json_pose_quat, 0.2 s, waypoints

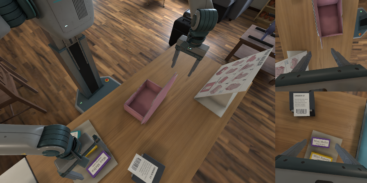R 625 -426 106, 26 -1 -97, -5 -100 0, 127. L 698 169 233, 0 0 -100, -100 0 0, 87. Base. Camera 785 -344 740, -31 43 -85, 79 61 2
{"right": {"position": [0.625, -0.426, 0.106], "rotation": [0.002, 0.991, -0.027, 0.131], "gripper": 0.127}, "left": {"position": [0.698, 0.169, 0.233], "rotation": [0.001, -0.707, 0.707, 0.000], "gripper": 0.087}, "base": [0.000, 0.000, 0.000]}

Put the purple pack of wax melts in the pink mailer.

{"right": {"position": [0.625, -0.426, 0.063], "rotation": [0.001, 0.991, -0.023, 0.130], "gripper": 0.128}, "left": {"position": [0.699, 0.169, 0.233]}}
